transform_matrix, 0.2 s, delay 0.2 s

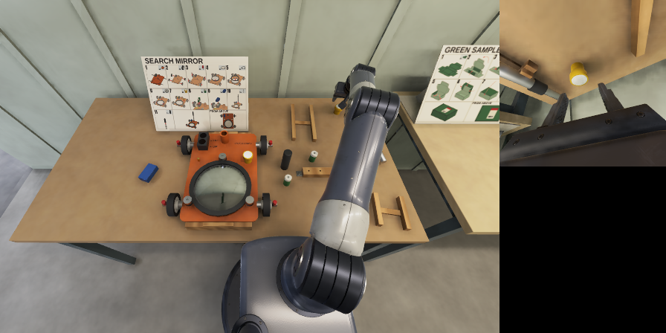R 787 -271 78, 48 -13 -87, 25 97 0, 59. Base. Head 0 57. Camera 11 153 716, 54 0 -84, 0 -100 0
matrix: -0.838 0.254 0.483 0.787 0.221 0.967 -0.125 -0.271 -0.499 0.002 -0.866 0.078; gripper: 0.059
base: 0.000 0.000 0.000
head: -0.001 0.996

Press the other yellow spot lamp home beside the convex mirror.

matrix: -0.843 0.254 0.475 0.787 0.217 0.967 -0.133 -0.272 -0.493 -0.009 -0.870 0.032
